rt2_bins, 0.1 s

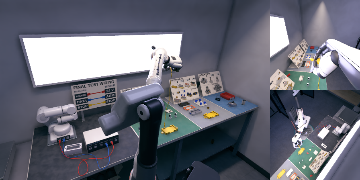R 335 -673 567, 36 -52 -78, -55 -79 28, 0, tips 25 52 154, 26 78 157, 9 64 89, -15 61 79, -31 59 72. Base. Camera -213 385 921, 59 -68 -42, -75 -66 2

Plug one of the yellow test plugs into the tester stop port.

0 129 132 131 128 128 128 255 128 128 128 128 128 128 128 128 128 128 128 128 128 128 128 128 128 128
